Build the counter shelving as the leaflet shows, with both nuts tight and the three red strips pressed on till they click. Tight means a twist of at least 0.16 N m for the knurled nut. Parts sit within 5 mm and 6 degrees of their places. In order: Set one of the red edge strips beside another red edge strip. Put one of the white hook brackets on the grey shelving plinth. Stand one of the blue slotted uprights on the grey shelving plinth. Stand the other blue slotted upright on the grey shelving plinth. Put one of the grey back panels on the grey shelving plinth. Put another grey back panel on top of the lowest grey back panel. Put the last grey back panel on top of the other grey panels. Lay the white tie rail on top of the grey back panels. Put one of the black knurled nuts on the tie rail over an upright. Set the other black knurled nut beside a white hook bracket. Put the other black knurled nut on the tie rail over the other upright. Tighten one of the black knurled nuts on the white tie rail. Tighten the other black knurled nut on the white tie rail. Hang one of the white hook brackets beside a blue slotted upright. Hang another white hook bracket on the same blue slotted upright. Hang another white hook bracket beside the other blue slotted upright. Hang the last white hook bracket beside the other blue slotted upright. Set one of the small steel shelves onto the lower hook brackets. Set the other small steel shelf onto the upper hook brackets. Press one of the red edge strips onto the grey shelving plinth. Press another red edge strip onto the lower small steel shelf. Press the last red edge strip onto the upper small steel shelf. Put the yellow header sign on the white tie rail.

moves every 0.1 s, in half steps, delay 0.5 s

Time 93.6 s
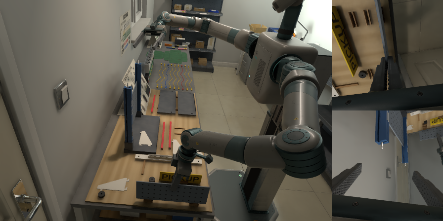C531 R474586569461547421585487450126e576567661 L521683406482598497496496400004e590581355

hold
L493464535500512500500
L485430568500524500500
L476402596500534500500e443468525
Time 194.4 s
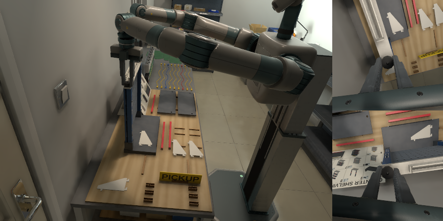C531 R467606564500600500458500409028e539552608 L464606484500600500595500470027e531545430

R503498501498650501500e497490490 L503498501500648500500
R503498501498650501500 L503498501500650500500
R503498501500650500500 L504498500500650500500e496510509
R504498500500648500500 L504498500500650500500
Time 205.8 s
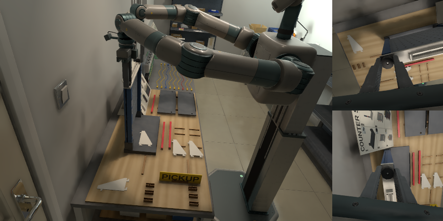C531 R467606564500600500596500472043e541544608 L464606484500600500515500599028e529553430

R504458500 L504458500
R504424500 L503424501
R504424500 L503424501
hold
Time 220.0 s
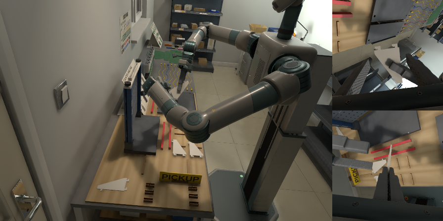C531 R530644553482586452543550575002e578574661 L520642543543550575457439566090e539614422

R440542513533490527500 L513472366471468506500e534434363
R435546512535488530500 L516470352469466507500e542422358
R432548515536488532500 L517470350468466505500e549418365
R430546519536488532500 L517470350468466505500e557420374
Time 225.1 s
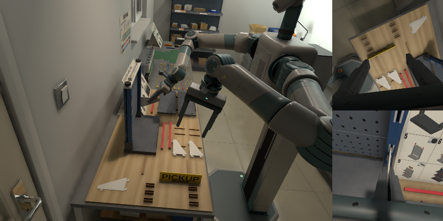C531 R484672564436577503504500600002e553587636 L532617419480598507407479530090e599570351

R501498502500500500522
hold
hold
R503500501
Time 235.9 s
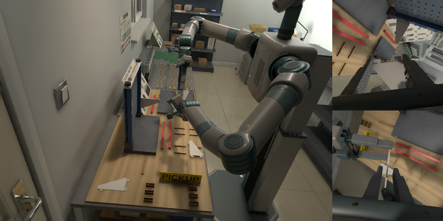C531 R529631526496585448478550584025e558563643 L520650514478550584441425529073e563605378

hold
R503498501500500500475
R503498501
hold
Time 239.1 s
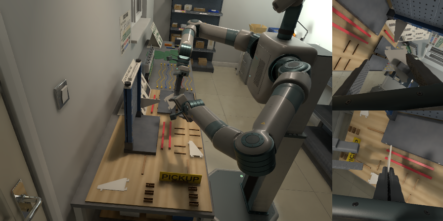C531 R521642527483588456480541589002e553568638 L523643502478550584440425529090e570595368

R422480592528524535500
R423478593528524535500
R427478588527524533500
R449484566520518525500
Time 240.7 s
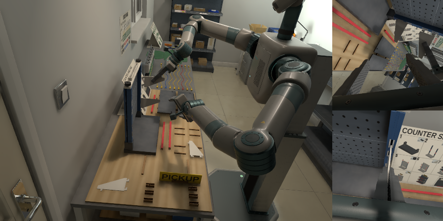C531 R487636564436576503504500600002e556562640 L523643502478550584440425529090e570594368

hold
R500496500
R503496498
R501496497
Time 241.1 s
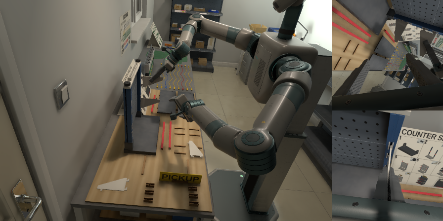C531 R486636564437577503505500600002e555561639 L524643502478550584440425529090e570594368

R495496499
hold
R493496500
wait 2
R500496500
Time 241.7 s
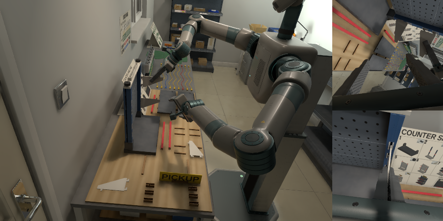C531 R486636564436577504505499600002e555561639 L523643502478550584440425529090e570594369

R504496500
R500496500
R495496499
R496498500
hold
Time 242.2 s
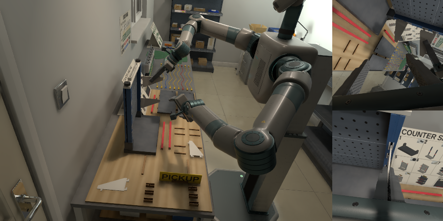C531 R486636564437577504505499600002e554561639 L524643502478550584440425529090e570594369

hold
hold
R496500500
R491502501
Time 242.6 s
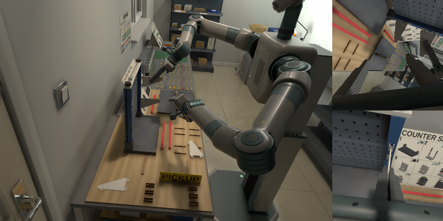C531 R485635563435576503505499600002e555561639 L523643502478550584440425529090e570594368

R491506501
R494508501
R498512501
R498514501
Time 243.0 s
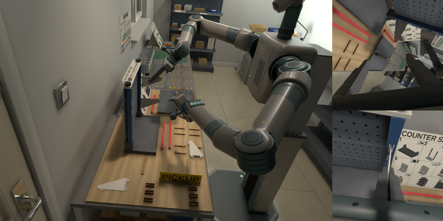C531 R485635563435576504505500600002e554561639 L523643502478550584440425529090e570594368

hold
R500506500
hold
hold
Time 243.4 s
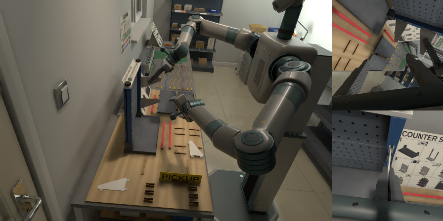C531 R483636563436576504505500600002e554562638 L523643502478550584440425529090e570594368

hold
R500498500500500500522
hold
hold
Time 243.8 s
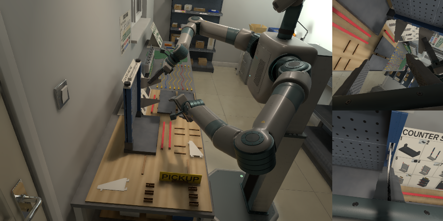C531 R483639563436576503505500600002e554564638 L524643502478550584440425529090e570594368

hold
R514484501e503488501
R535462500e509470506
R554438500
R564424498
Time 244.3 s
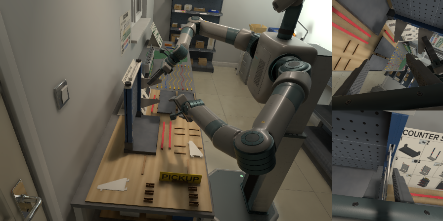C531 R483639563436577504505499600024e554564638 L523643502478550584440425529090e570594368

R569422498
R568422496
R557436498e515456505
R537458499
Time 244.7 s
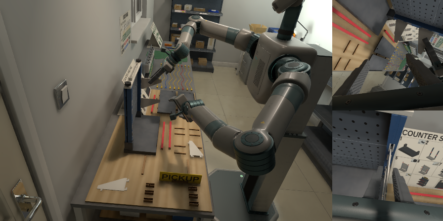C531 R485636563436576504505499600024e554562638 L523643502478550584440425529090e570595368

hold
hold
R503498501
hold
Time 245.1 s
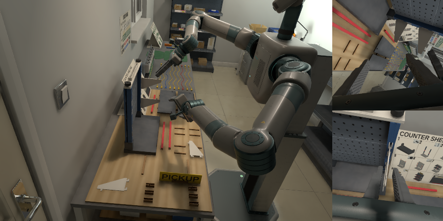C531 R496623563435576503505500600024e558555641 L524643502478550584440425529090e570594368

hold
hold
hold
R503496501
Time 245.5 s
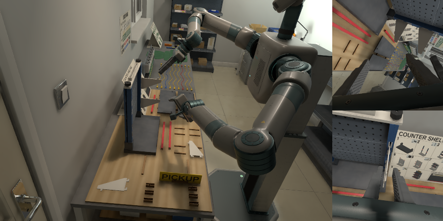C531 R499620563436576504505500600024e559551642 L523643502478550584440425529090e570594368

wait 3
L513514494489492493503
L523532488479484485500
L534550479470476478495
L538558474467474476500
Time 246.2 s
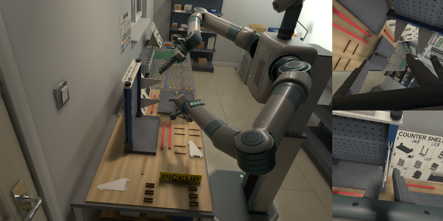C531 R499619563436577504505500600024e559550642 L523643502478550584440425529090e570594368

L542564470465472477500
L544566469465472477500
L550570467465472477500
L552572466465472477500
L555572467464474475500
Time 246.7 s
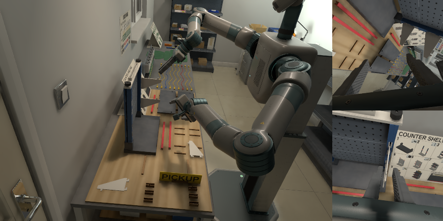C531 R499619563436577504505499600024e559550642 L526647501477558578434432531088e570596369

L555572467464474475500
L554570465464474475500
L555570464464472475500
L558570465464472475500
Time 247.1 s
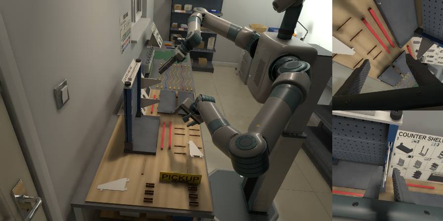C531 R499619563436577504505500600024e559550642 L533658496475575561421448531088e568601372

L556568466464474475500
L555564467465474477500
L553560468465474477500
L550554470465474477500
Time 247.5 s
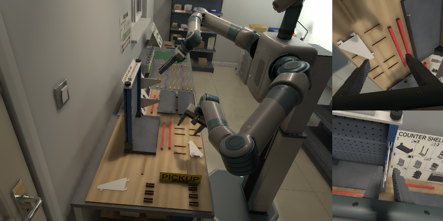C531 R499619563436577504505500600024e559550642 L541670490479588542410465527088e564606378

L543544474465474477500
L529528482475482482500
L517514490485490490500
hold
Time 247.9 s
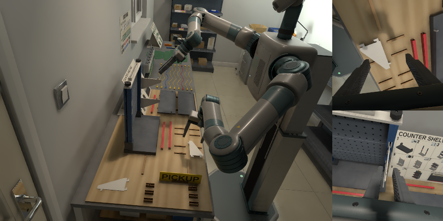C531 R499619563436577504505499600024e559550642 L550681485487597521403483518088e559613386

hold
hold
hold
hold
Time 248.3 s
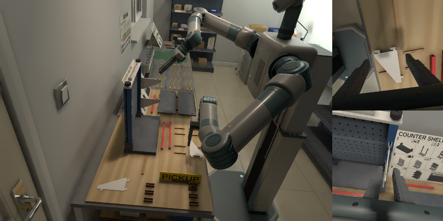C531 R499619563436577504505500600024e559550642 L557689481498600502400498506088e555618395

hold
L500498500
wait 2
L500540500502500499500
L499578498e518528499
L501598497
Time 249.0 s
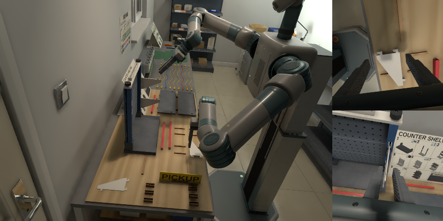C531 R499619563436577504505500600024e559550642 L558690480499600499400499504088e554619396

L501586497
L502556499
hold
hold
L503500501500500500460
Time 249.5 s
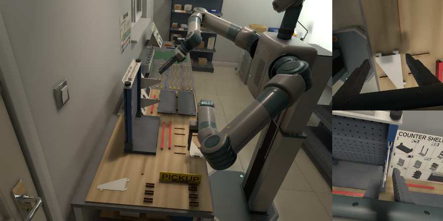C531 R499619563436577504505500600024e559550642 L558697480500600499400500504088e555621396

L503500501500500500460
L502498499500500500460
L500498500500500500490
L502494499500500500490
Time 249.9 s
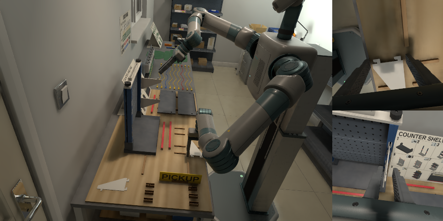C531 R499619563436577504505500600024e559550642 L557707480500600500400500504088e558625396

L500470500500500500490
L501440502
L501416502
L503412501
L502436499
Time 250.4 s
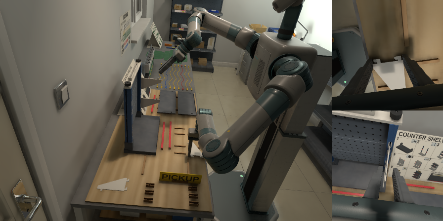C531 R499619563436577504505500600024e559550642 L558707480500600500400500504073e558625396

L502464499
hold
hold
hold
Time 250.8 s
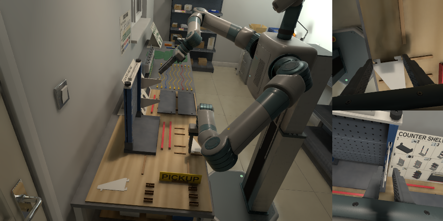C531 R499619563436576504505500600024e559550642 L557698480500600500400500504073e557622396

R521514480492492491500 L484492517512508509500
R542530461483484480500 L468484531522516517500
R557544444475478471500 L453478542532524523500
R563546438473476467500 L449474547533526524500
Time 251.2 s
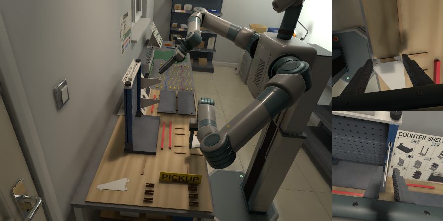C531 R499619563436577504505500600024e559550642 L557692480500600500400500504073e555619396

R565548437472474465500e510528517 L448474545536526525500
R565546437472474465504 L449474547536526525500
R565546437470474466500 L449474547536526525500
R566544439470474466497 L449472547534528526500
R566544439470474466500 L449470547535528528500
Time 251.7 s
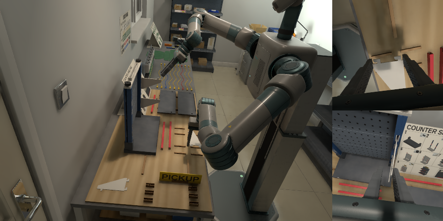C531 R504623558442582494499506600024e560553643 L553690483494599509401493511073e556618393

R567544441472474465500 L449470547535526528500
R566542439472474465500 L449470547536526525500
R563538441473476467500e492548495 L452470548536526525500e515488479
R547526458479484477500 L452470545536526525500
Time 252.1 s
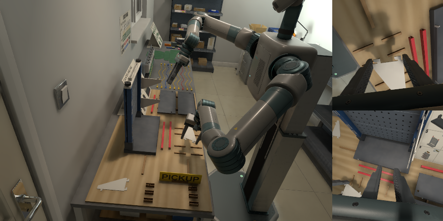C531 R514631548461588474488522597028e561558646 L545687491484594529405477522073e560616387

L454470547536526525500
R512504493495496496500 L455468546536526525500
L455468546536526525500
L454468544534526526500
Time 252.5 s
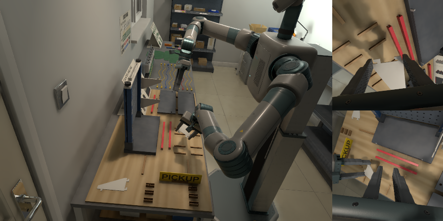C531 R524639538483588456480540589025e562565647 L536682499477584549414459530073e564615382

R502498499 L456470543533526524500
L468476529525518518500
hold
L496492505
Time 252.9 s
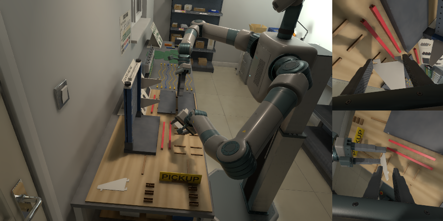C531 R530642533495585448478550584025e561570647 L528678507475569568426442532073e565613380

hold
hold
hold
hold
